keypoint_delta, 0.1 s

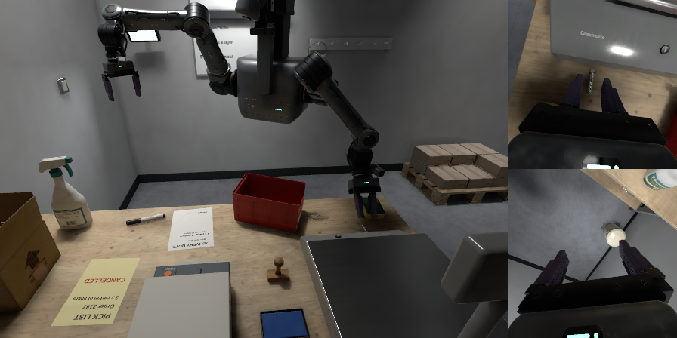R -499 265 1057, 0 100 -1, -71 -1 -71, 94. L 390 592 736, 5 77 -64, -100 0 -7, 36. Camera 657, 0 49 87, 100 0 0

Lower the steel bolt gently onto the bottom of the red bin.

R500500500500500500500500500 L500509495500500499500500499
